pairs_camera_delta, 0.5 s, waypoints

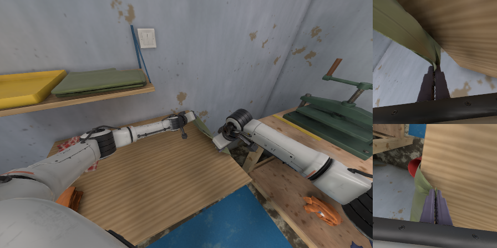R 168 122 614, 1 51 86, -85 46 -26, 3. L 49 -52 822, 43 -19 88, -80 36 47, 4. Base. Head 26 37. Camera 1382, 0 -80 -61

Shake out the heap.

R: position x=-26 y=+16 z=-8 rotation rx=-2.2 ry=-1.3 rz=+1.6 grip=-1 | L: position x=-23 y=+15 z=-6 rotation rx=-2.6 ry=+0.5 rz=-2.4 grip=+2 | base forward=+0 left=+0 turn_left=+0.0
